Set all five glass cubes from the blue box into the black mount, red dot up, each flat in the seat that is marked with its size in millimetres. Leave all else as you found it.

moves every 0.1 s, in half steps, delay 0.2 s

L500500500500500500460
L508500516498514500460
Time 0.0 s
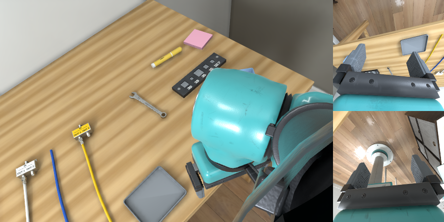C555 R609593336500600501594500533094 L512605289500600500406500467094

L520502544494534499460
L530502569490554500460
L536502587486568499460
L540504596485574501462
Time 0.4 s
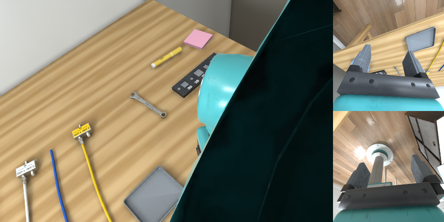C555 R609593336500600501594500533094 L515605295500600497401500484068

L542506597487576503500
L541506599486576505500
L539506598488576507500
L539506600489578510500
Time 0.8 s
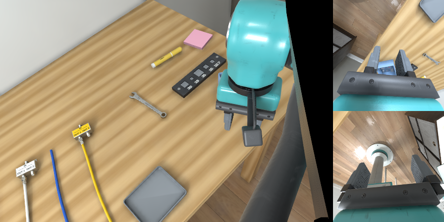C555 R609593336500600501594500533094 L524606316495599487408500540032

L539506600491578512500
L537510600493576513500
L539510602495576513500
L537512600497572514500
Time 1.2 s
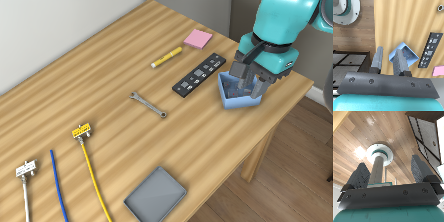C555 R609593336500600501594500533094 L533607338478597486447501585026

L537516594501568513500
L525518574501554511500
L517518549502538509500
L508514525503520505500
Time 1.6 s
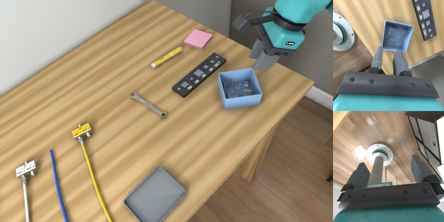C555 R609593336500600501594500533094 L541610359465594498497501600026

L502506509
hold
hold
L498500501500502500491
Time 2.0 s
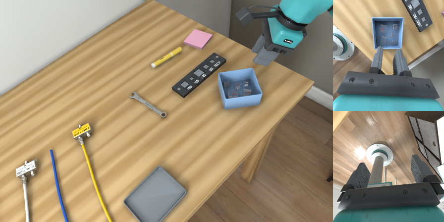C555 R609593336500600501594500533094 L542612364462593503510500600026

L488510507500502506500
L474522512502502515500
L463542518502504523500
L458558520503506528500
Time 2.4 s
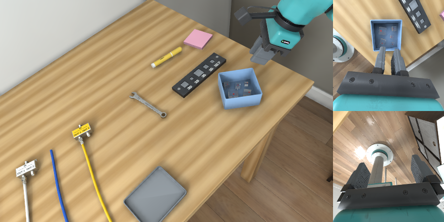C555 R609593336500600501594500533094 L540614365459591504511500599017

L462560519504506524500
L471552516503504519500
L484538508502502515500
L491526504502502509500
